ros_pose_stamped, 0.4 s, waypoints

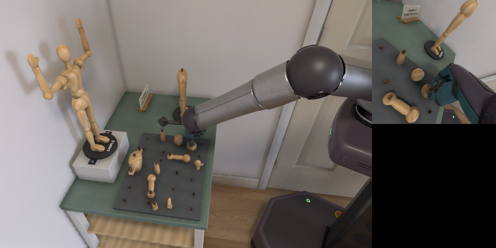R 575 191 49, 0 0 -100, 48 -88 0, 8, tips 15 30 125, 16 63 125, 6 44 75, -10 41 66, -22 39 60. Camera 218 763 745, 41 -62 -67, -84 -55 -1
pose: {position: {x: 0.5748, y: 0.1909, z: 0.0488}, orientation: {x: 0.969, y: 0.246, z: 0.001, w: 0.000}}
gripper: {position: 0.0077}
thumb: {thumb_x: 0.0149, thumb_y: 0.0304, thumb_z: 0.1246}
index: {index_x: 0.0155, index_y: 0.0627, index_z: 0.1255}
middle: {middle_x: 0.0062, middle_y: 0.0436, middle_z: 0.0746}
ring: {ring_x: -0.0103, ring_y: 0.0405, ring_z: 0.0663}
little: {little_x: -0.0217, little_y: 0.0390, little_z: 0.0596}

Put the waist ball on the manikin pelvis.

pose: {position: {x: 0.5744, y: 0.1917, z: 0.0480}, orientation: {x: 0.969, y: 0.247, z: 0.001, w: 0.000}}
gripper: {position: 0.0000}
thumb: {thumb_x: 0.0149, thumb_y: 0.0364, thumb_z: 0.1246}
index: {index_x: 0.0155, index_y: 0.0577, index_z: 0.1255}
middle: {middle_x: 0.0062, middle_y: 0.0436, middle_z: 0.0748}
ring: {ring_x: -0.0103, ring_y: 0.0402, ring_z: 0.0660}
little: {little_x: -0.0206, little_y: 0.0391, little_z: 0.0591}
